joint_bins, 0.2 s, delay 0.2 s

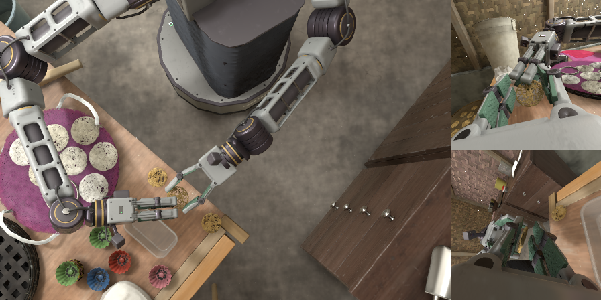R joints -28 76 35 94 -37 70 7, 531 -473 147, 43 82 -37, -3 -39 -92, 22. L joints 55 -12 -64 73 -104 24 -22, 520 -429 158, 15 -99 -8, -98 -15 12, 53. Torso joints 144. Camera 560 -324 1061, -9 5 -99, 52 86 0

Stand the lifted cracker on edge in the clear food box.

128 128 128 128 128 128 128 16 128 128 128 128 128 128 128 117 128
